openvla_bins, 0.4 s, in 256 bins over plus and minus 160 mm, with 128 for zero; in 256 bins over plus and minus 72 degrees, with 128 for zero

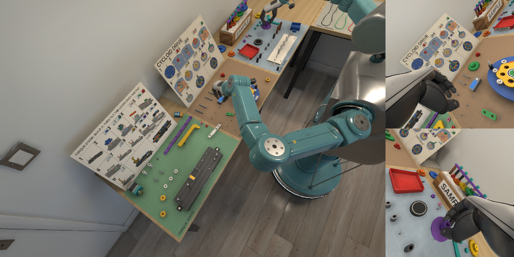R 470 -671 1241, 13 47 88, -96 -17 23, 13, tips 15 33 124, 24 62 125, 7 61 125. L 138 -147 943, 13 47 88, 63 64 -43, 16, tips 15 -31 125, 24 -63 126, 7 -63 126. Base. Camera 916, -13 -47 -87

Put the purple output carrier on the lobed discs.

113 131 80 128 127 127 0 128 128 128 128 128 128 128 128 128 128 128 128 128 128 128 43 128 128 128 128 128 128 128 128 128 128 128 128
